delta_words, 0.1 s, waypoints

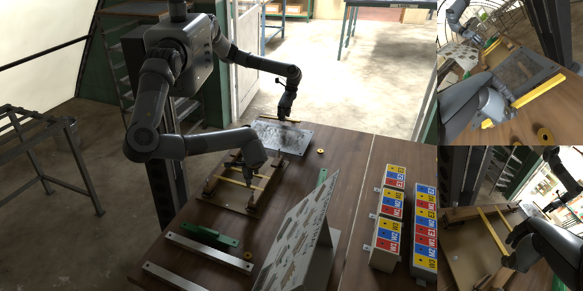R 61 796 918, 0 100 0, 2 0 100, 26, tips 17 25 123, 25 68 125, 6 68 125, -13 40 66. L 277 833 1431, 0 100 1, 46 -1 89, 9, tips 16 -32 123, 24 -57 125, 6 -58 124, -13 -40 62. Base. Camera 893, -4 57 82, 100 6 0

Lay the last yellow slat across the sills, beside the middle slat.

R right 0 tipaway 0 open 1t500499500i500500500m500500500r500501499 L left 40 up 33 near 82 tipnear 1 close 9t501487496i499507498m500506498r500499496 B500500500
